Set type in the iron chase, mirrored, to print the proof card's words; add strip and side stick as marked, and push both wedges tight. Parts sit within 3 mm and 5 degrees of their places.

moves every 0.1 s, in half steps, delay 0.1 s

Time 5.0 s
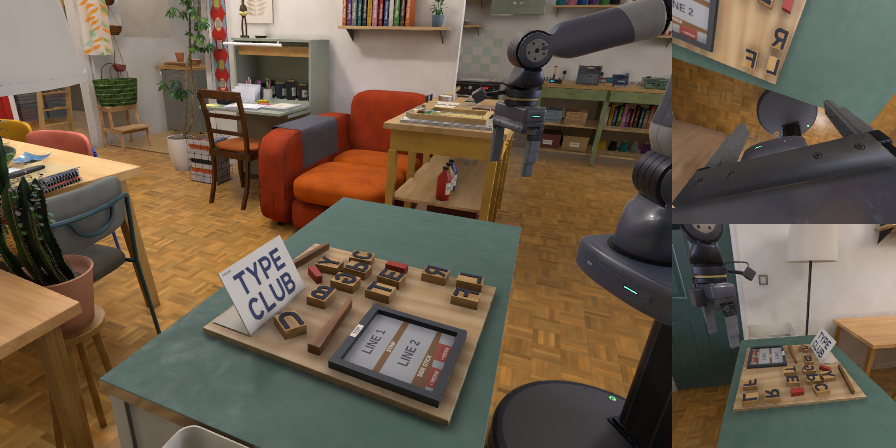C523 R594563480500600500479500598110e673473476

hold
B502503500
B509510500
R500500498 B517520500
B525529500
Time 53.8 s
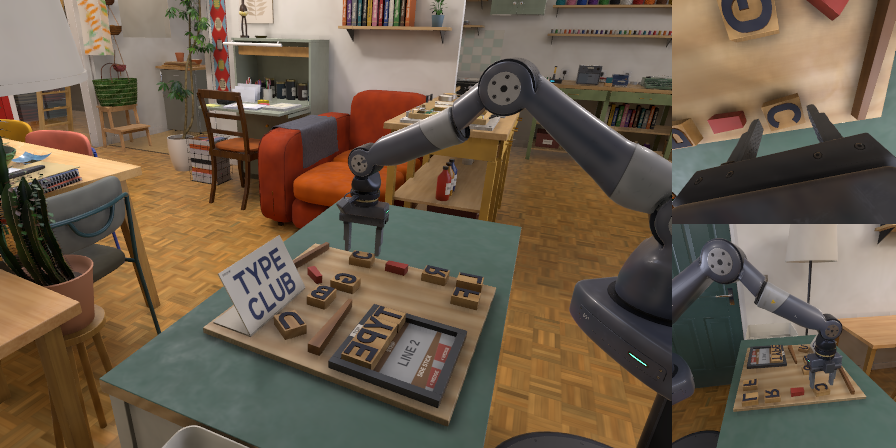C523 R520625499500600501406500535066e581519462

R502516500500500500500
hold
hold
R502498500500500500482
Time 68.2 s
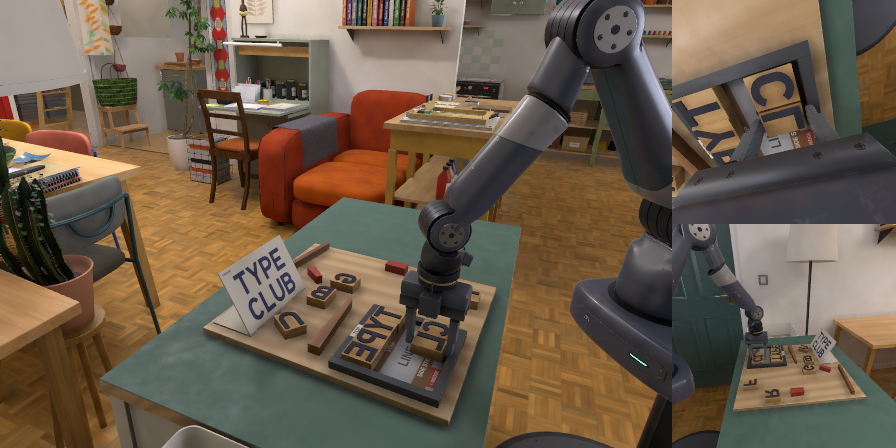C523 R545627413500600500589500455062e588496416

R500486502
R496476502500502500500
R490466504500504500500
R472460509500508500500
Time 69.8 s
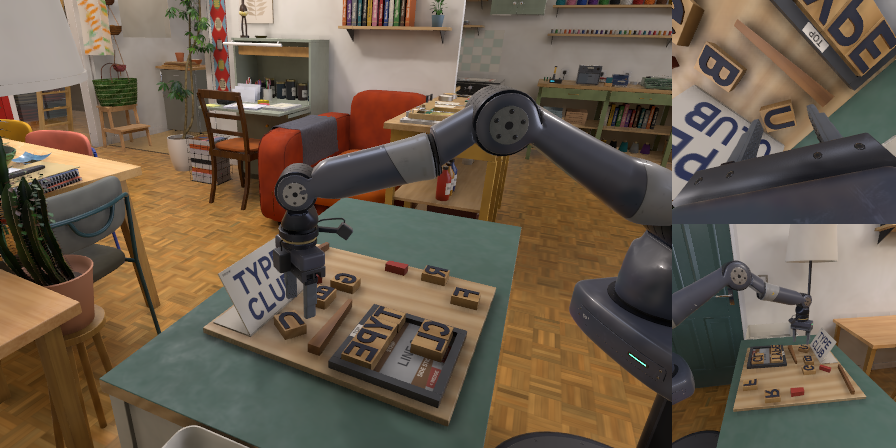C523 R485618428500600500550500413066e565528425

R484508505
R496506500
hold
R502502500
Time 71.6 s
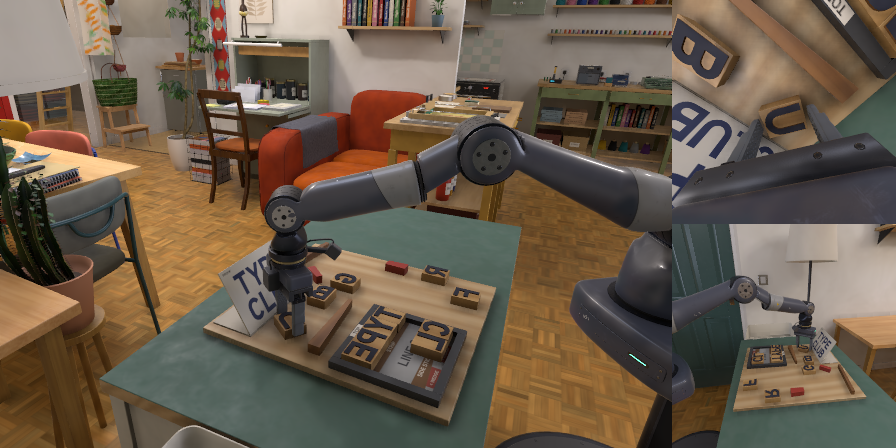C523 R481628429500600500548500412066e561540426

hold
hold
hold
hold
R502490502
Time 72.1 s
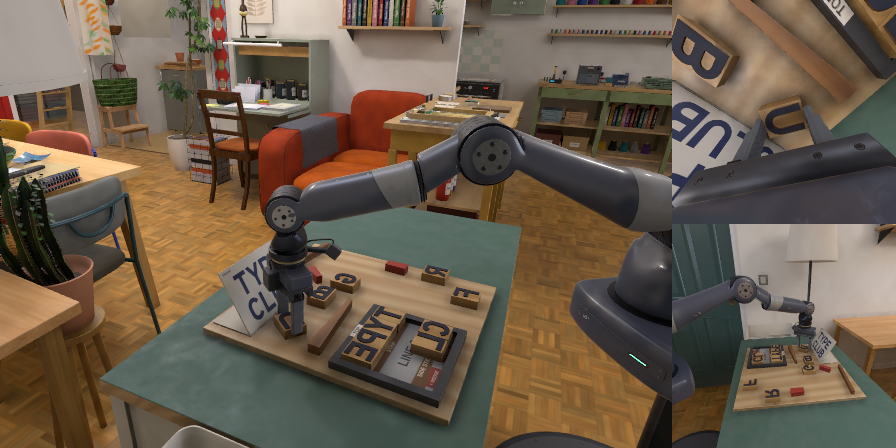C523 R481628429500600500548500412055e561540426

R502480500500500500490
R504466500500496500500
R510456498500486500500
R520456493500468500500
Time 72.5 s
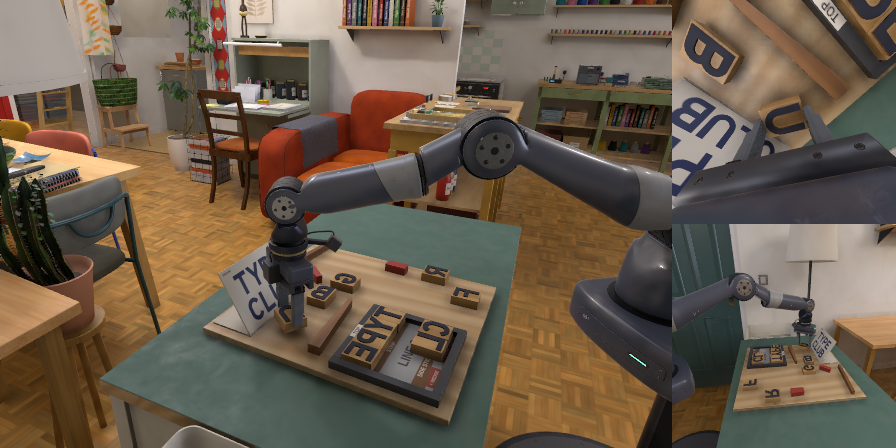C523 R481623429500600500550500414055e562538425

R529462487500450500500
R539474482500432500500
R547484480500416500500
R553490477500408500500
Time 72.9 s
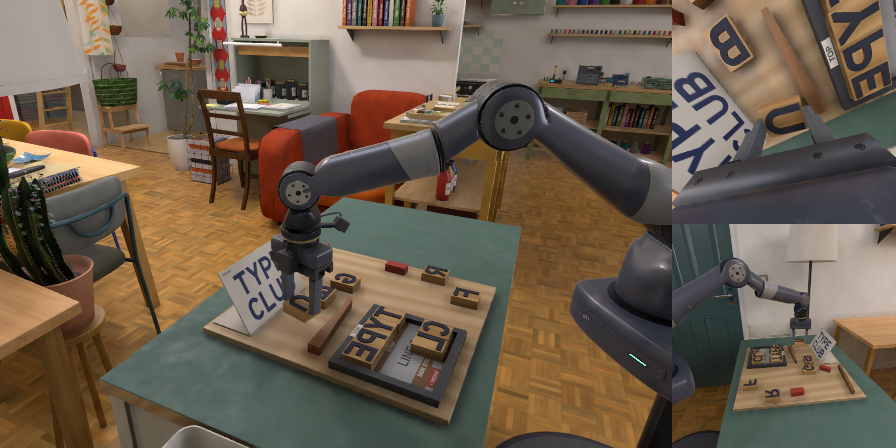C523 R488616426499600500582501443055e566526424

R555490477500406498500
R553490477500404498500
R553492477500402500500
R555492477500404500500
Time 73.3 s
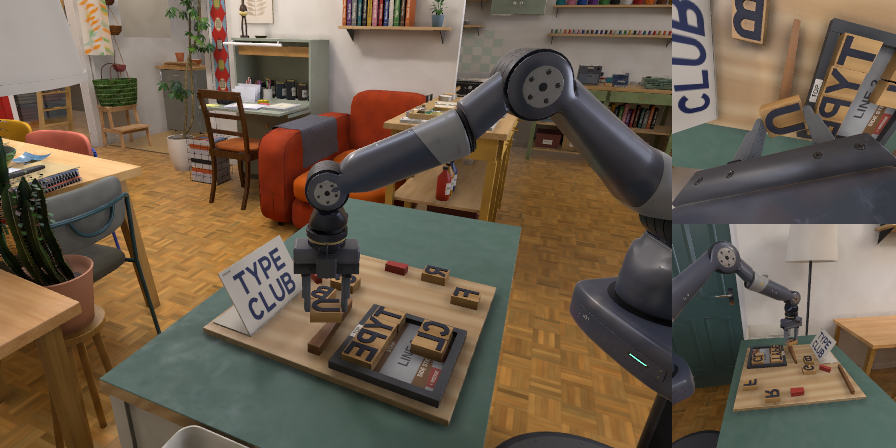C523 R500615421500600500599500512055e572514421

R555492477500406498500
R553496477500404498500
R553498477500404500500
R553500477500406500500
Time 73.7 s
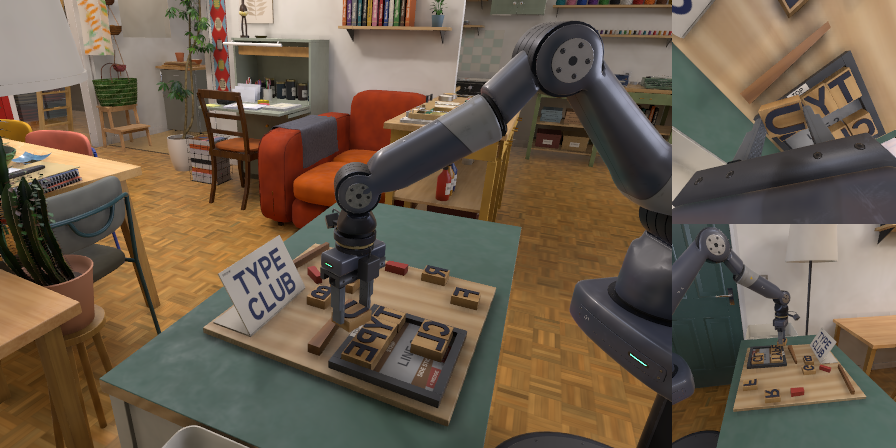C523 R511614416500600501566500575055e579505419

R553502477500406500500
R553506477500404498500
R553506477500404498500
R555506477500404500500
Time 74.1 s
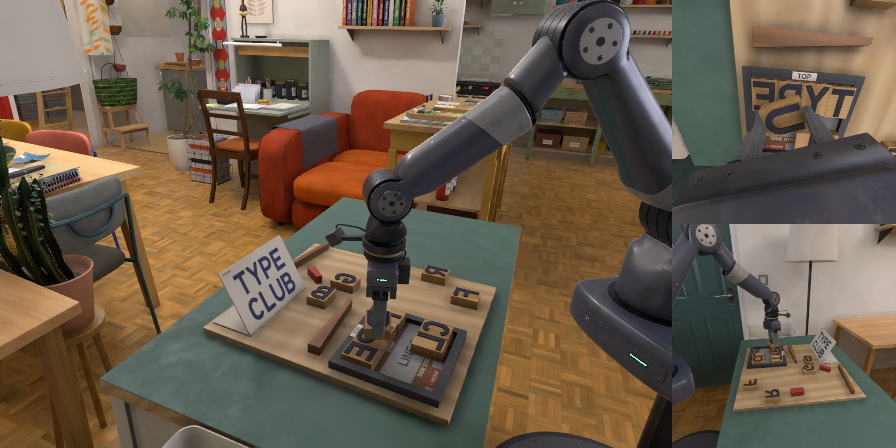C523 R523615410500600501500499600055e585499416

R553504479500406500500
R551504479500406500500
R547506480500412500500
R541506482500426498500
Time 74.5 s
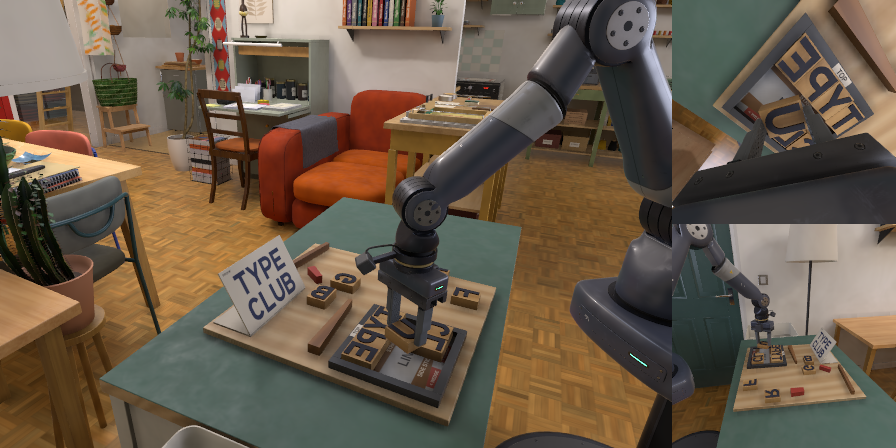C523 R534616406499600501434499575055e590495414

R531506486500444498500
R520508493500466500500
R512508497500484500500
R506506500500494500500
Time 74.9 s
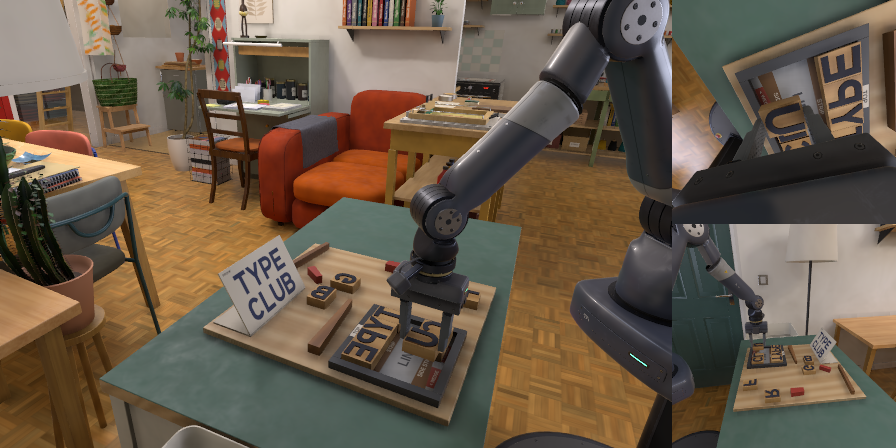C523 R540618403500600501412499547055e592493412

R502506500
R500504502
R500502502
hold
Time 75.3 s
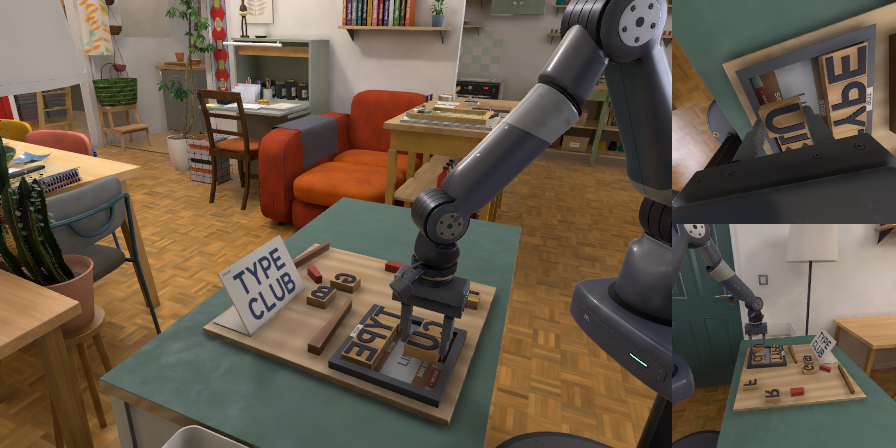C523 R540619403500600501411499546055e592494411

hold
hold
R502502500
R502508500498500500500
R500518500
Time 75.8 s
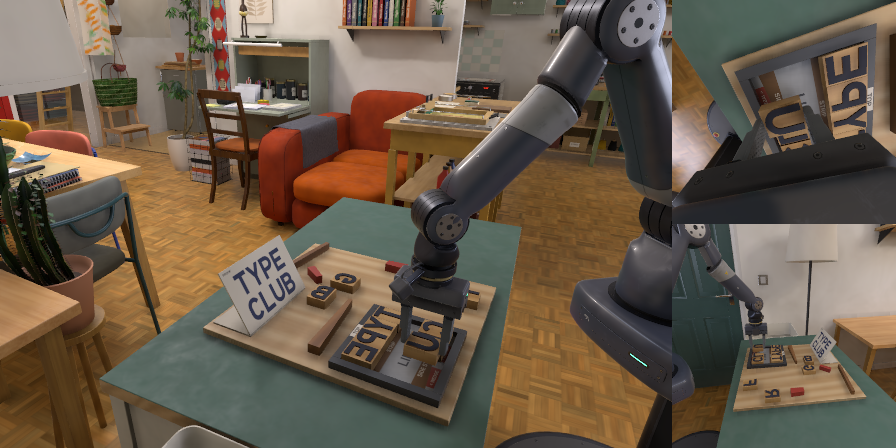C523 R540620403500600501411500546055e591494411

R500524502
R500524502
R502522502
R502516500
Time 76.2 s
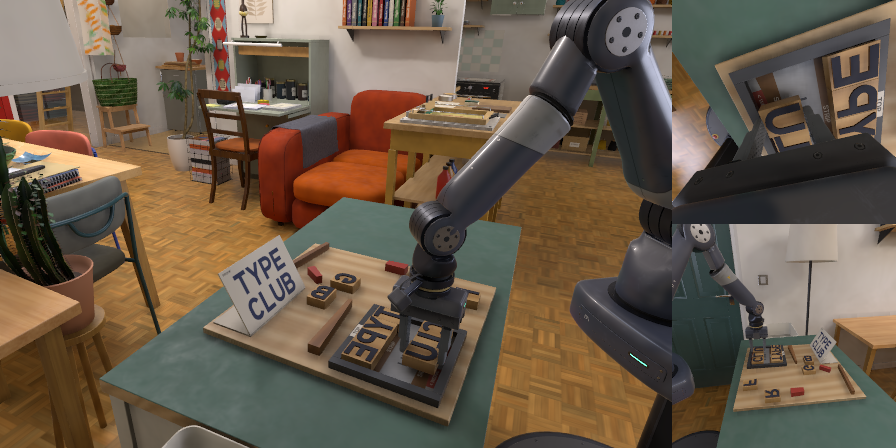C523 R540625403500600500411500546055e588496411

R502508500
hold
hold
R500502502500500500510
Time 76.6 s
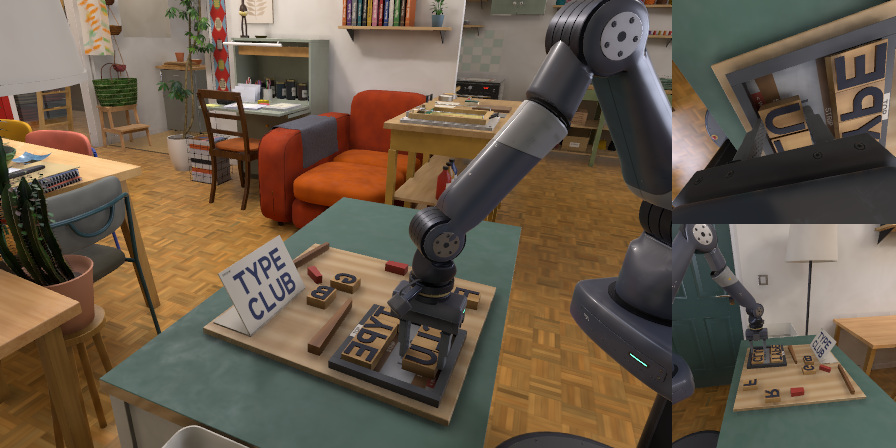C523 R540627403500600500411500546055e587498411

R500502502500500500507
hold
hold
R502494500
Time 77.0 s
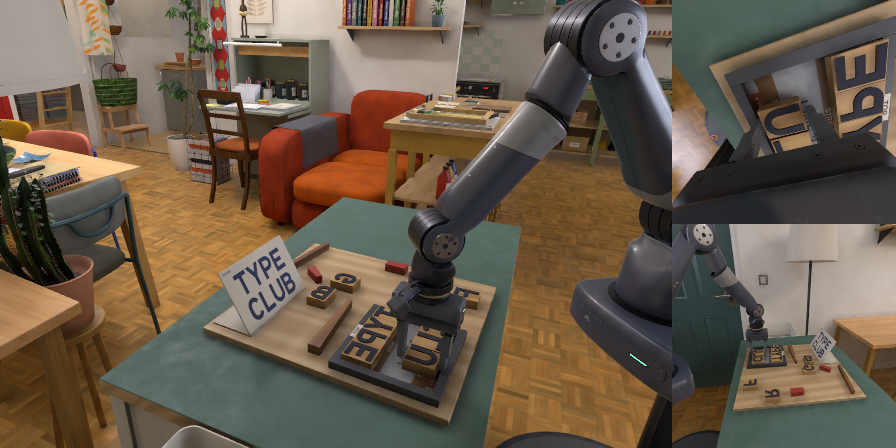C523 R540627403500600500411500546062e587498411

R502488500
R502480502
R502472502
R496462506500504500500
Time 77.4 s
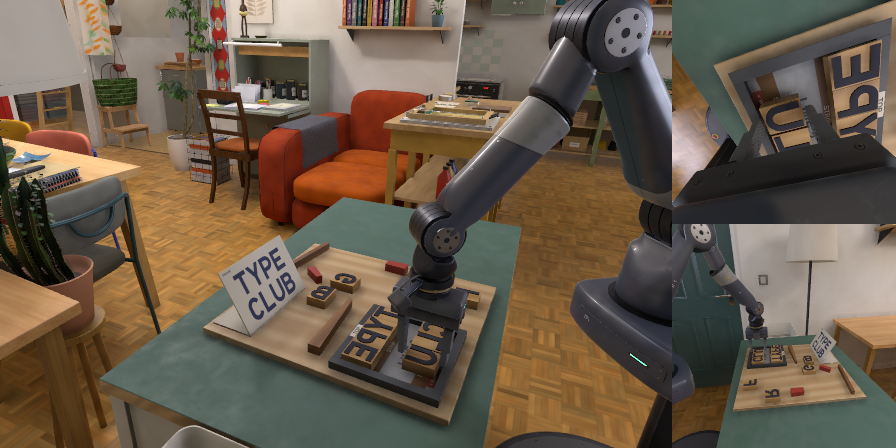C523 R540624403500600500411500546062e588497411

R491458514500512500500
R476458531500526500504
R460466550500542500500
R443474567500558500500
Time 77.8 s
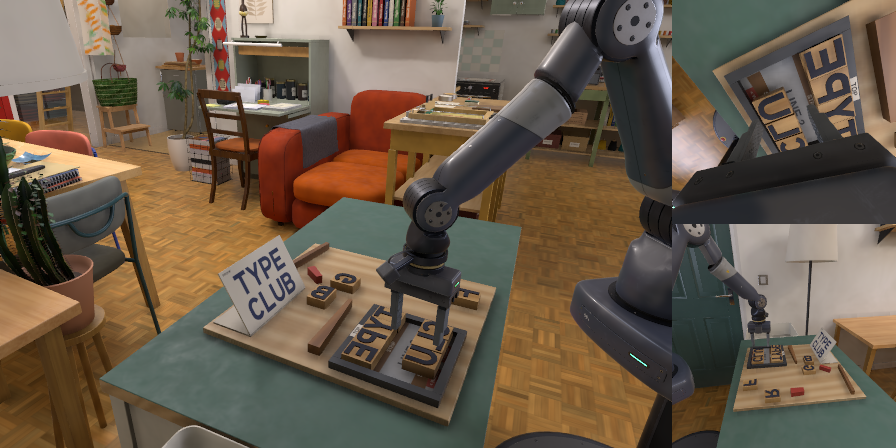C523 R536616408500600500419500558066e592493414

R430482584500570500500
R424490592500578500500
R423496594500580502500
R423504594502580502500
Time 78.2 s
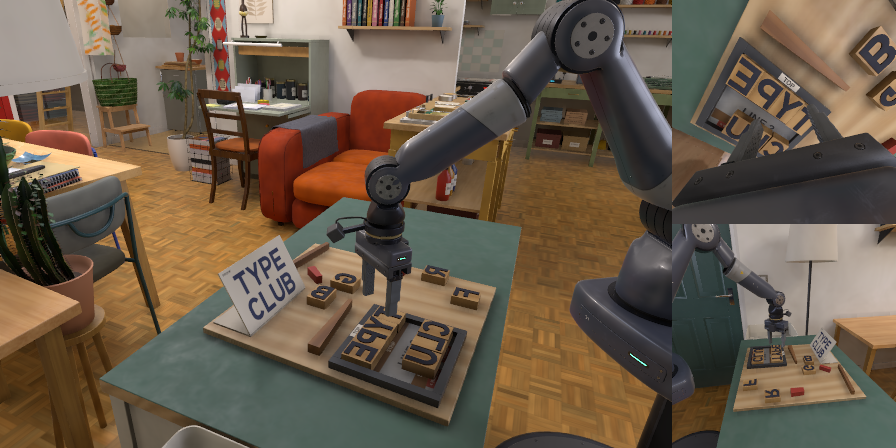C523 R520612426500600500461500592066e586498422

R424512592502580500500
R426518588500576500500
R434520579500568502500
R445518567502558502500
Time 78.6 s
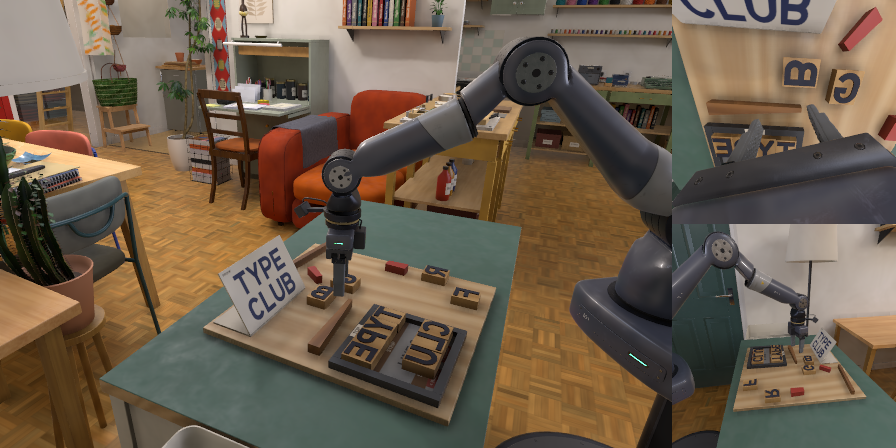C523 R503616445500600500518500598066e576510433

R462516546502540502500
R479514527500524502500
R493510512
R498506502500502500500
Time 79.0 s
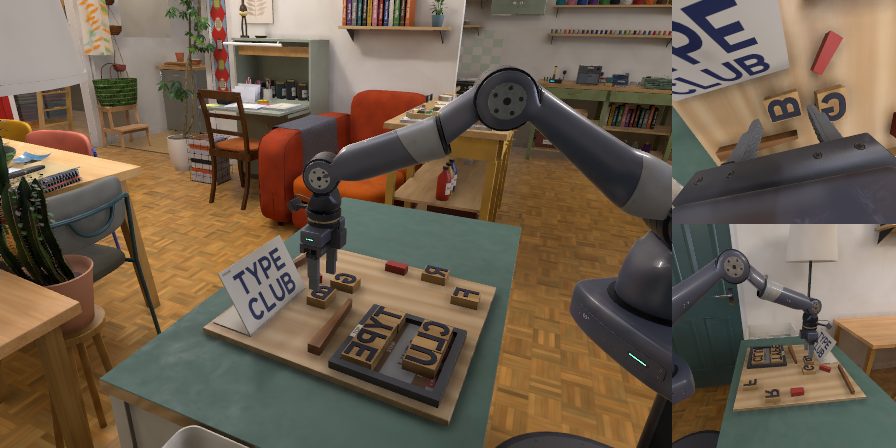C523 R496619455500600500544500590066e570521438

R500502500
R502502500
hold
hold
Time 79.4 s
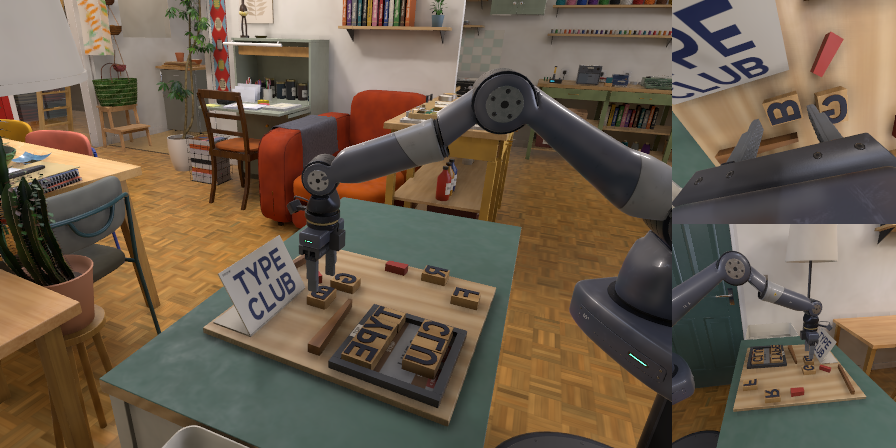C523 R496620455500600500544500590066e570522439

hold
R502506498
R502516498
R502526498
R502532500
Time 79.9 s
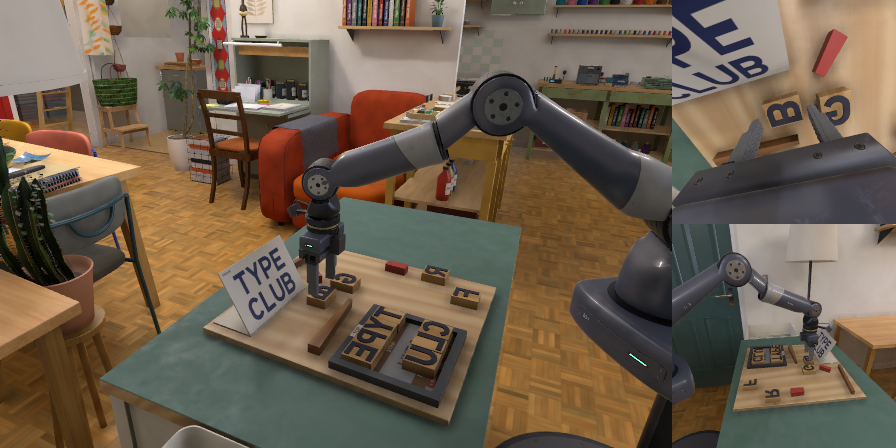C523 R496623454500600500544500590066e569523439

R502526500
R502514500
R502504500500502502500
hold
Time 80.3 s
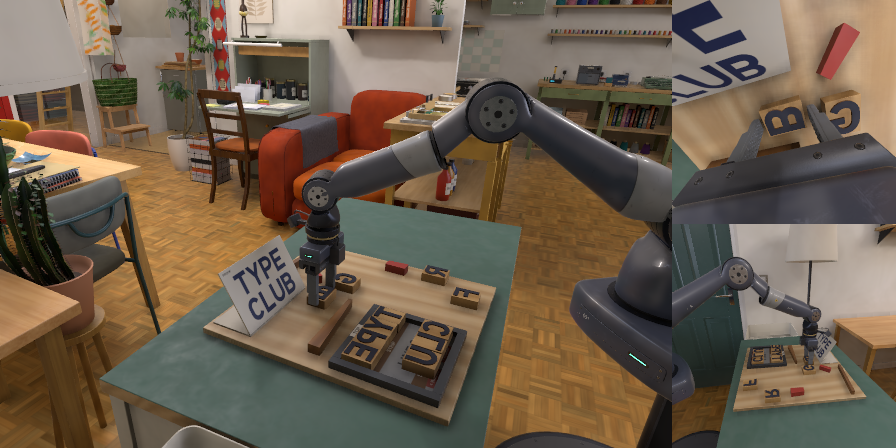C523 R496628454500600500544500590066e568526439

R502498500500500500500
R502498500500500500482
hold
hold
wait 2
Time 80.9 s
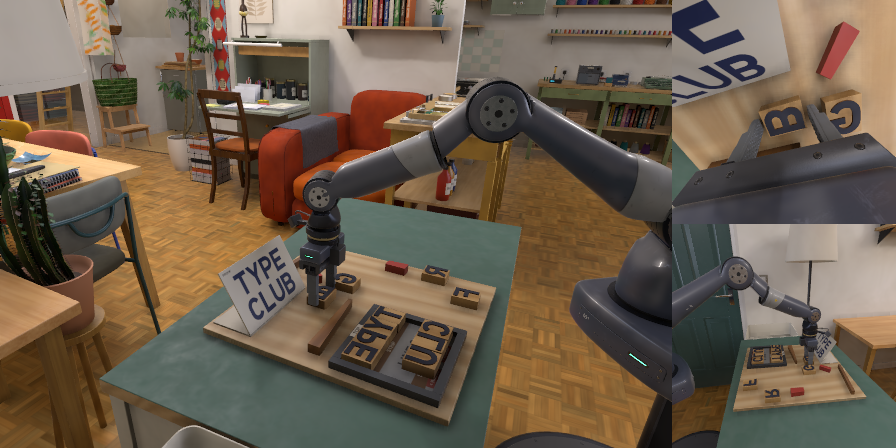C523 R496628454499600501545500589066e568526439

hold
hold
hold
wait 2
R502490500500500500490
